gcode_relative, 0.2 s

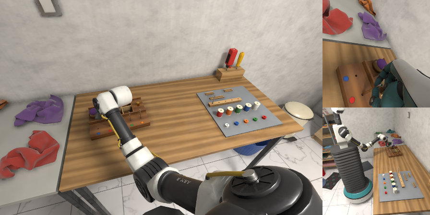R 629 -148 884, 9 0 -100, 92 39 8, 0, tips 18 37 106, 19 53 108, 7 44 65, -10 42 58, -22 41 52. Base. Head -37 43. Camera 76 -52 1453, 56 -44 -70, -60 -80 2

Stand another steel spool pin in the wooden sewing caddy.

G91 G1 X-0.5 Y-0.1 Z-2.8
